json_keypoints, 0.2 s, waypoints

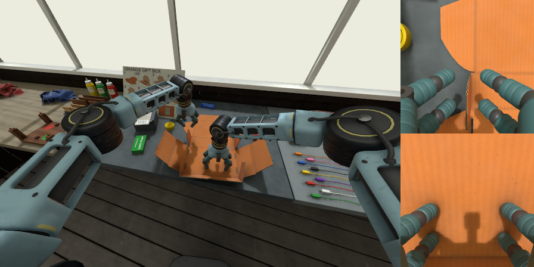R 489 -30 17, 0 0 -100, 0 -100 0, 64, tips 19 -38 131, 19 43 131, -19 42 131, -19 -40 131. L 664 122 111, 25 -2 -97, -1 -100 2, 25, tips 19 21 131, 19 -20 131, -19 -20 131, -19 21 131. Base. Head 6 43. Camera 133 8 534, 73 7 -68, 10 -99 0
{"right": {"points": [488.9, -30.5, 136.7, 489.2, 12.1, 16.8, 488.8, -72.3, 16.6], "thumb": [18.5, -38.0, 130.8], "index": [18.6, 42.6, 130.8], "middle": [-18.6, 42.4, 130.7], "ring": [-18.6, -40.4, 130.9]}, "left": {"points": [634.5, 124.8, 227.3, 663.9, 99.8, 111.4, 664.4, 145.0, 110.7], "thumb": [18.8, 20.9, 131.4], "index": [18.6, -20.4, 131.5], "middle": [-18.6, -20.5, 130.7], "ring": [-18.6, 20.6, 131.0]}, "base": [0.0, 0.0, 0.000], "head": [0.100, 0.749]}

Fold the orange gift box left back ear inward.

{"right": {"points": [489.7, -30.1, 124.2, 488.6, 11.6, 4.3, 488.3, -71.6, 4.2], "thumb": [18.5, -38.9, 130.9], "index": [18.6, 39.4, 131.0], "middle": [-18.6, 39.3, 131.0], "ring": [-18.6, -41.9, 131.4]}, "left": {"points": [638.5, 124.1, 224.4, 669.3, 101.0, 108.6, 669.8, 146.1, 108.5], "thumb": [18.8, 20.5, 130.6], "index": [18.6, -20.5, 131.7], "middle": [-18.6, -20.7, 130.7], "ring": [-18.6, 21.2, 131.2]}}
